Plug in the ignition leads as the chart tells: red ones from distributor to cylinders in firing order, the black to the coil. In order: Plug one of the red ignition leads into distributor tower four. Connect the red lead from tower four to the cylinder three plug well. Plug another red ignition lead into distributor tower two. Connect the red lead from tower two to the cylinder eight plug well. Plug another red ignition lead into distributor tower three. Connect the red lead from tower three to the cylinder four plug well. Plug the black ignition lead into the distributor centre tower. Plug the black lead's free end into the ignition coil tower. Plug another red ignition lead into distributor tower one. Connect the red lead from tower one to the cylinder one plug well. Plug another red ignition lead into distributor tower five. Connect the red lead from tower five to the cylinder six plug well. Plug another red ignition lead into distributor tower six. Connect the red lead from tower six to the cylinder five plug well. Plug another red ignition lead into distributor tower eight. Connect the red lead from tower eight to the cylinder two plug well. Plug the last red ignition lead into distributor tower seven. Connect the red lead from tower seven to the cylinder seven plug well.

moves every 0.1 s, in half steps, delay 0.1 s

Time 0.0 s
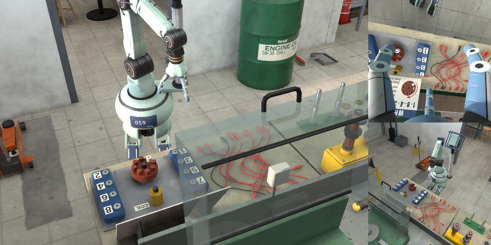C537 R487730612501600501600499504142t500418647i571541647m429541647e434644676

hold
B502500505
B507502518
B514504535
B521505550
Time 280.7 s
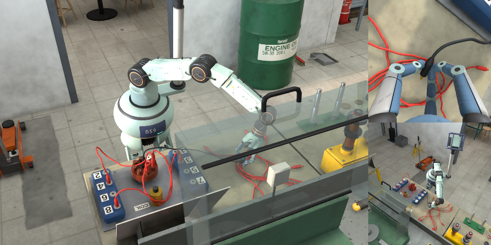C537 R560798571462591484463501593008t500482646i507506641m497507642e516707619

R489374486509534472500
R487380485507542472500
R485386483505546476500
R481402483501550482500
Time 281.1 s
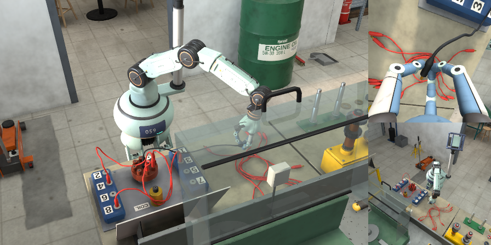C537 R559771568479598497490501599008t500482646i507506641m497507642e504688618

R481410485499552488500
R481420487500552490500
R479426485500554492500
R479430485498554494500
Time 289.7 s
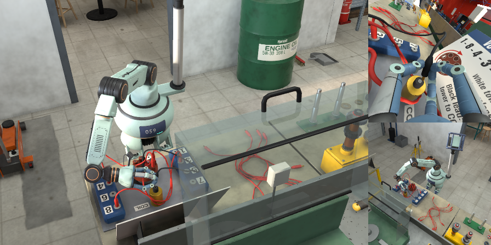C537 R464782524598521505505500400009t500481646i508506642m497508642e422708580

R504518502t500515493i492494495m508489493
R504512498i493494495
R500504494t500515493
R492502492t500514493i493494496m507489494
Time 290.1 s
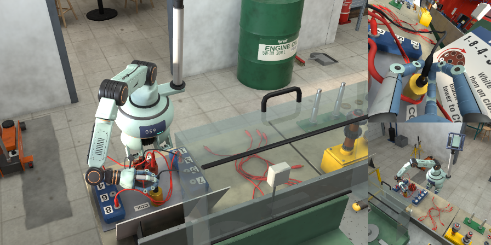C537 R465786524598521505505500400009t500481647i508506642m497509643e422711579

R488500493i493495496m507490494
R488502491
R488504491
R488506491
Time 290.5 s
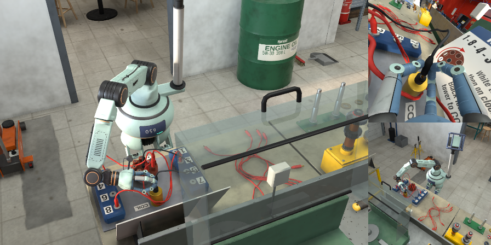C537 R463786523598520505505500400009t500480647i507506642m496508643e421712579

R492506494
R498506498
R502506500
R502508502
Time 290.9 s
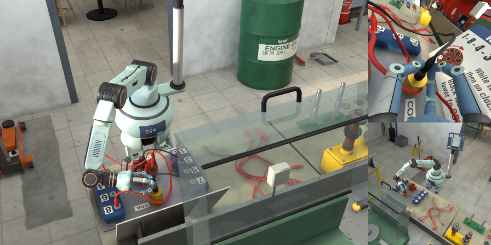C537 R462787522598520505505500400009t500481646i507507643m496507643e420714579

R504508502
R506508500
hold
R504506500
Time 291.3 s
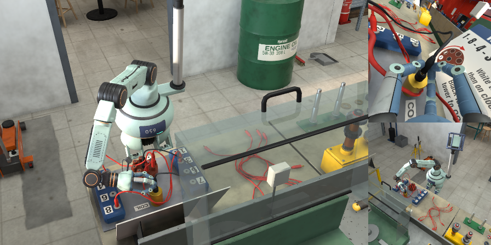C537 R462787522598520505505500400009t500481646i508507643m496507643e420714579

R502506498
R498506498
hold
hold
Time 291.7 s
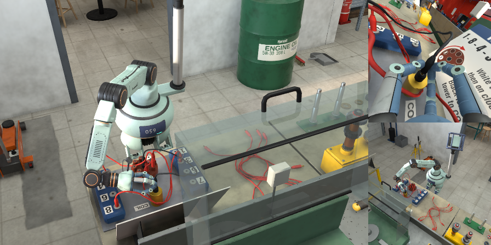C537 R462787523598520505505500400009t500481646i508507643m496507643e420714579

Rt500514494
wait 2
R500498498
R500488498
R502476498
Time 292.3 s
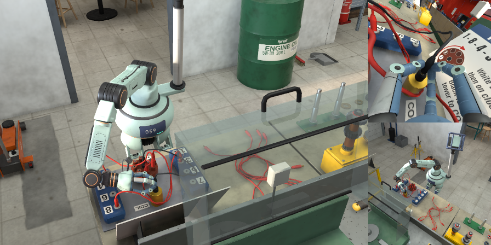C537 R462787523598521505505500400009t500481646i508507643m496507643e420714579

R504466500
R508472502
R510476500
R508482500
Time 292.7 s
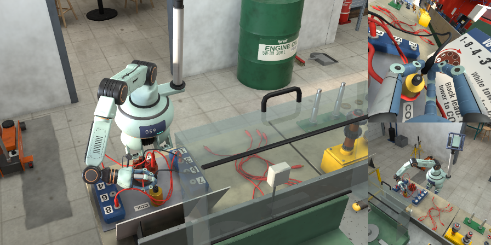C537 R463781522598521505505500400009t500481646i507507643m496507643e421709580

R504486500
R502492500
hold
hold
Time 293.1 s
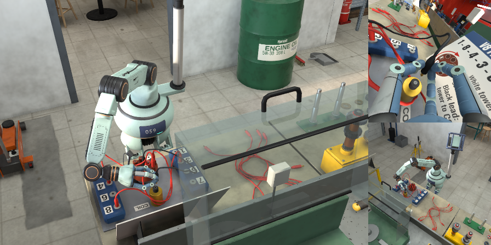C537 R464778522598521505505500400009t500481646i507507643m496507643e422707580

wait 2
R496506502
R492514502
R488520503
R486520505
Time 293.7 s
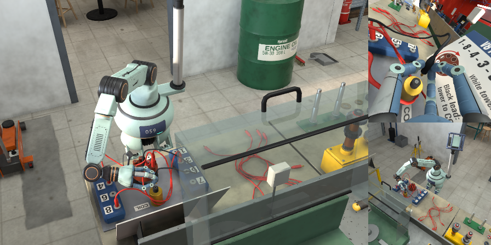C537 R464780523598521505505500400009t500481646i507508643m496508643e422708580

R490522502
R496522500
R502516498
R506512498
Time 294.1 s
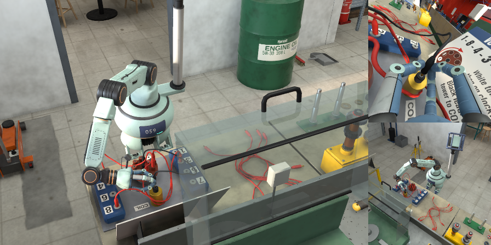C537 R462785523598521505505500400009t500481646i507508643m496508643e420711579

R502508500
R496504498
R494504498
R494504498
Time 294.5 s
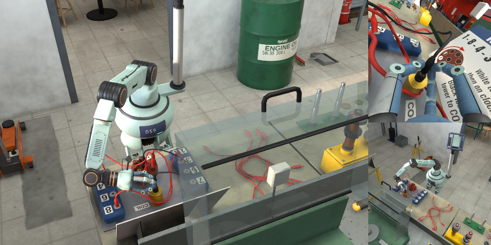C537 R462786523598521505505500400009t500481646i507508643m496507643e420713579

R494504496
hold
R498506498
R500508498
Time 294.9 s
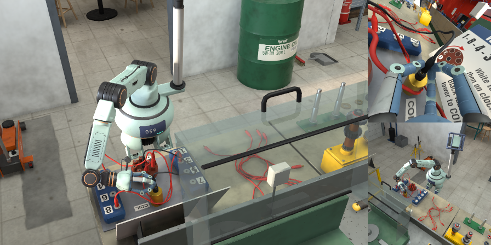C537 R461786522598521505505500400009t500481646i508507643m496507643e420714579

R500510498
R500510500
R502510500
R504510498
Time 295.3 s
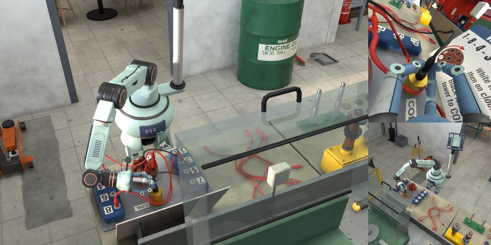C537 R461787523598520505505500400009t500481646i508507643m496507643e420714579

R504510498
R504506498
R500504498
R498504498
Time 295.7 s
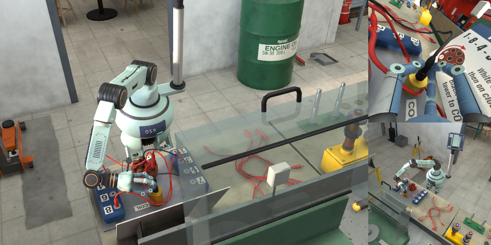C537 R462788523598521505505500400009t500481646i508507643m497507643e420714579

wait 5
Rt500513495i494494496m505493496
Rt500506497i501498500m497498500
R498504498500500502500t500498500i509503503m487504503
Rt500495500i512505504m484506504
